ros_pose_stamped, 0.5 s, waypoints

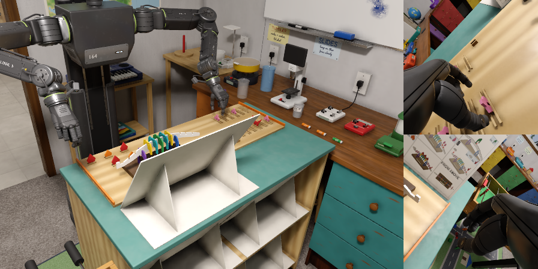R 518 -312 177, 0 0 -100, 100 1 0, 19, tips 13 24 105, 20 55 105, 5 55 105, -9 34 55, -19 34 49. L 453 347 61, 0 0 -100, -100 0 0, 35, tips 12 -7 104, 12 -71 105, 5 -37 62, -8 -33 56, -18 -33 50. Base. Camera 1406 -574 721, -65 57 -51, 64 77 4
right_pose: {position: {x: 0.5185, y: -0.3124, z: 0.1773}, orientation: {x: -0.705, y: -0.709, z: 0.001, w: 0.000}}
right_gripper: {position: 0.0189}
right_thumb: {thumb_x: 0.0128, thumb_y: 0.0238, thumb_z: 0.1049}
right_index: {index_x: 0.0198, index_y: 0.0551, index_z: 0.1052}
right_middle: {middle_x: 0.0048, middle_y: 0.0554, middle_z: 0.1052}
right_ring: {ring_x: -0.0086, ring_y: 0.0336, ring_z: 0.0553}
right_little: {little_x: -0.0185, little_y: 0.0336, little_z: 0.0493}
left_pose: {position: {x: 0.4526, y: 0.3468, z: 0.0605}, orientation: {x: -0.709, y: 0.706, z: 0.001, w: 0.001}}
left_gripper: {position: 0.0346}
left_thumb: {thumb_x: 0.0123, thumb_y: -0.0066, thumb_z: 0.1044}
left_index: {index_x: 0.0124, index_y: -0.0710, index_z: 0.1054}
left_middle: {middle_x: 0.0052, middle_y: -0.0367, middle_z: 0.0623}
left_ring: {ring_x: -0.0081, ring_y: -0.0335, ring_z: 0.0557}
left_little: {little_x: -0.0177, little_y: -0.0333, little_z: 0.0500}
base: {forward: 0.0000, left: 0.0000, turn_left: 0.000}

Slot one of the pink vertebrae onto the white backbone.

right_pose: {position: {x: 0.5186, y: -0.3124, z: 0.1772}, orientation: {x: -0.705, y: -0.709, z: 0.002, w: -0.001}}
right_gripper: {position: 0.0192}
right_thumb: {thumb_x: 0.0129, thumb_y: 0.0235, thumb_z: 0.1039}
right_index: {index_x: 0.0198, index_y: 0.0551, index_z: 0.1054}
right_ring: {ring_x: -0.0087, ring_y: 0.0340, ring_z: 0.0551}
right_little: {little_x: -0.0175, little_y: 0.0337, little_z: 0.0482}
left_pose: {position: {x: 0.4521, y: 0.3475, z: 0.0476}, orientation: {x: -0.709, y: 0.705, z: 0.003, w: -0.002}}
left_gripper: {position: 0.0234}
left_thumb: {thumb_x: 0.0121, thumb_y: -0.0128, thumb_z: 0.1044}
left_index: {index_x: 0.0125, index_y: -0.0613, index_z: 0.1054}
left_middle: {middle_x: 0.0052, middle_y: -0.0367, middle_z: 0.0617}
left_little: {little_x: -0.0176, little_y: -0.0333, little_z: 0.0501}
base: {forward: 0.0001, left: -0.0005, turn_left: 0.000}
